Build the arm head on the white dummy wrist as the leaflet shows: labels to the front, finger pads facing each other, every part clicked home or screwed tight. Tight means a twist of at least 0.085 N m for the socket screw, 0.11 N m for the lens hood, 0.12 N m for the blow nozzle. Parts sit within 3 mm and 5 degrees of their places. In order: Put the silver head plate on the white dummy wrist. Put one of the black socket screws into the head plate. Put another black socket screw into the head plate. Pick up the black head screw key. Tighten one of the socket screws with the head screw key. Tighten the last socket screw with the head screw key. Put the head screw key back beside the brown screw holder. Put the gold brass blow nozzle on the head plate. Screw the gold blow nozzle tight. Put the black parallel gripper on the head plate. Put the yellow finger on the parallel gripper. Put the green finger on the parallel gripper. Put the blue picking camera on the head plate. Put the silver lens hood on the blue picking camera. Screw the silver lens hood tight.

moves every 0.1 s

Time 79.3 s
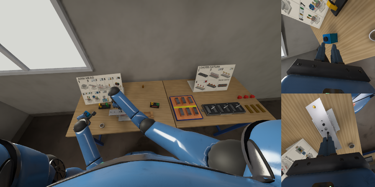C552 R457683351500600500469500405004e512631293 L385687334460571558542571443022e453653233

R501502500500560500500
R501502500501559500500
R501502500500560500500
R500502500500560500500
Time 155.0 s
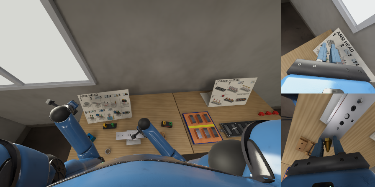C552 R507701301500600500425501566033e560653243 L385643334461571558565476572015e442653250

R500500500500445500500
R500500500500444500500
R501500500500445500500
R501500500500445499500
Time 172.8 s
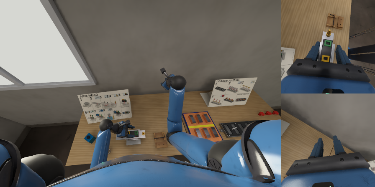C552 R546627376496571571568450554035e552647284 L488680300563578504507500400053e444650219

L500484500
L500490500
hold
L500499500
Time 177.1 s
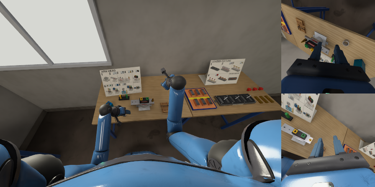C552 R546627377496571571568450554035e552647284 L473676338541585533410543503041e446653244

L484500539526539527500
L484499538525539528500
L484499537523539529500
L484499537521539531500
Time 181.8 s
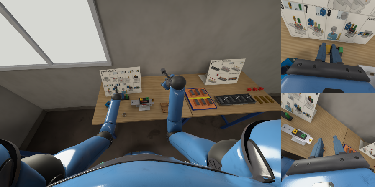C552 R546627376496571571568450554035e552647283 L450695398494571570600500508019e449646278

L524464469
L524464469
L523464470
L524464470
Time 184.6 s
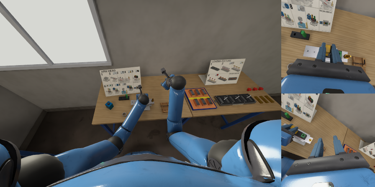C552 R546627376496571571568450554035e552647283 L503675381495571570600500507019e465646273

L500507499
L500509500
L500511500
L500512501
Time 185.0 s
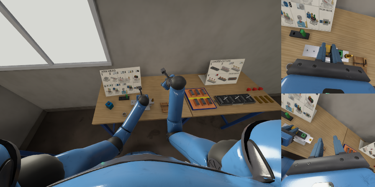C552 R546627377496570571568450554035e552647284 L504678382495570571600500507019e464647273

hold
hold
hold
L500506501
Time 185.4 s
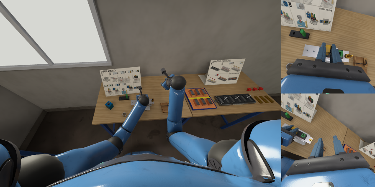C552 R546627377496571571568450554035e552647284 L504678381495570571600500507019e464647273

L500508501
L500511501
L499514501
hold
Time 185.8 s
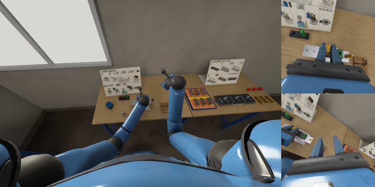C552 R546627377496570571568450554035e552647285 L504678382495570572600500507019e465647273

hold
L499509501
L499505501
L500504501
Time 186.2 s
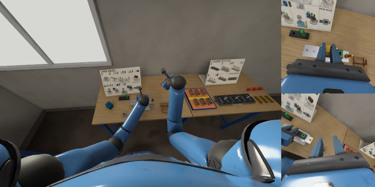C552 R546627377496571571568450554035e552647284 L504678381495570571600499507019e464647273

hold
hold
hold
L500500501
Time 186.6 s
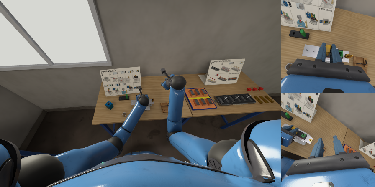C552 R546627377496570571568450554035e552647284 L504678381495570571600499507019e464647273

L500498501
L500497501
hold
hold
L500497501499501500513
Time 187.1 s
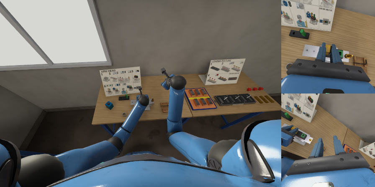C552 R546627376496571571568450554035e552647284 L503678381495570571600500507019e464647272

hold
L500497501500500500500
hold
L500497499
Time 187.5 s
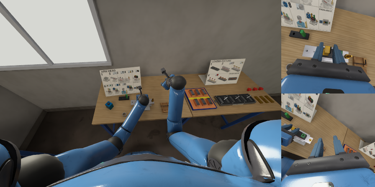C552 R546627376496571571568450554035e552647283 L504678381496570571600499507032e464647272

L500490499
L500484500
L500480500
L495479503
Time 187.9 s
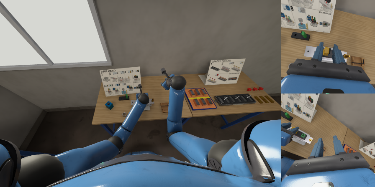C552 R546627376496571571568450554035e552647283 L503671381496571571600500507032e465646273

L487480508
L476485515501500500510
L464493521502500500500
L458498525503500501500
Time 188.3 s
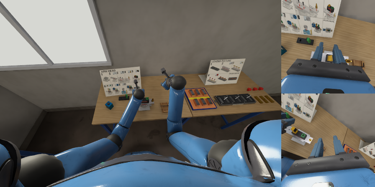C552 R546627376496571571568450554035e551647284 L496665386496570571600500507033e462646276

L456500526503500501500
L456501526503499500500
L457503525503499500500
L461511523503500501500
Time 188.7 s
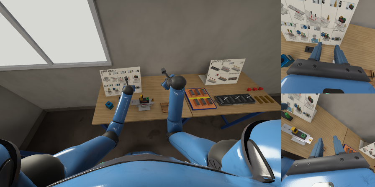C552 R546627376496571571568450554035e552647283 L475666399495567574600500507042e457645280

L465523520503500501500
L474535514
L486544508
L494548503
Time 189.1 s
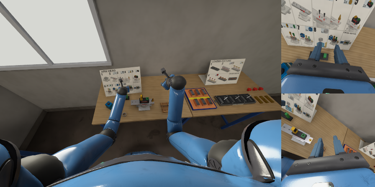C552 R546627376496571571568450554035e552647283 L463680406494565576600500507042e453644282

L499548500
L501541498
L502530498
L501519499
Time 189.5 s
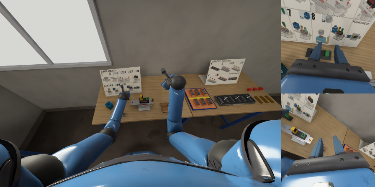C552 R546627376496571571568450554035e552647283 L462698406494565576600501507042e453643284

L500510499
L500505499
hold
hold
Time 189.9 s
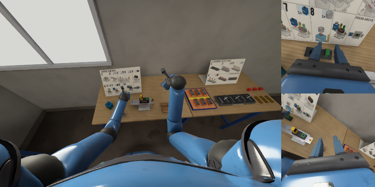C552 R546627376496571571568450554035e552647283 L463701406494565576600500507042e453643285

L500500500
hold
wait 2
L501508499500499500500
L501516499
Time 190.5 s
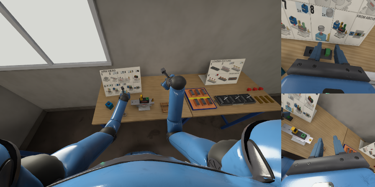C552 R546627376496571571568450554035e552647284 L463703406494565576600500508042e453643285

L501519499
L501516500
L500510500
hold
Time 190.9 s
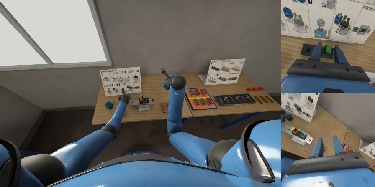C552 R546627376496571571568450554035e552647283 L463709406494565576600500508042e454641288

hold
L500499499500499500465
hold
hold
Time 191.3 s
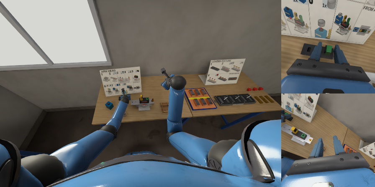C552 R546627376496571571568450554035e552647284 L463709406493565576600500509033e454641288

hold
hold
hold
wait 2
L500492500
